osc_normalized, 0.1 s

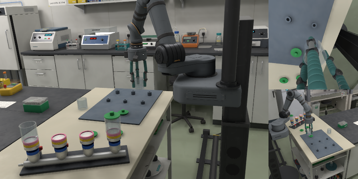R 394 -107 149, 1 -1 -100, -58 -82 0, 55. Base. Camera -38 1190 564, 32 -90 -31, -95 -32 -6

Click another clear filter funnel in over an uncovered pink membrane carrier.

[0.010, 0.155, 0.028, 0.000, 0.000, 0.000, 0.27, 0.000, 0.000, 0.000]
